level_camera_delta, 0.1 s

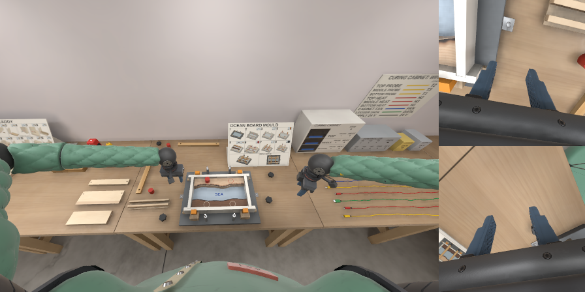R 411 691 359, 0 100 0, -36 0 -93, 51. L -243 729 432, 0 100 0, -100 0 -2, 45. Base. Head 0 46. Camera 832, 0 72 69, 100 0 0

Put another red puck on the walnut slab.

R500500500500500500500 L439511491500500500500 B500500500 E500499
